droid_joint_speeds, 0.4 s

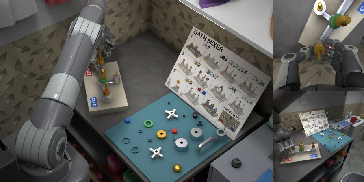R joints -31 70 23 50 -45 75 -149, 622 485 99, 1 0 -100, -100 3 -1, 36, tips 0 -28 175, 30 29 177, 0 31 178, -30 29 177. Torso joints 878. Base. Camera -219 -719 1343, 47 53 -71, 75 -66 0

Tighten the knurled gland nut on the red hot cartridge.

[-0.10, -0.03, -0.24, -0.01, 0.24, -0.01, 1.53, 0.88, 0.000, 0.012, -0.002, 0.000, -0.011, -0.002, 0.000, -0.013, -0.002, 0.000, -0.011, -0.002, 0.000, 0.000, 0.000, 0.000]
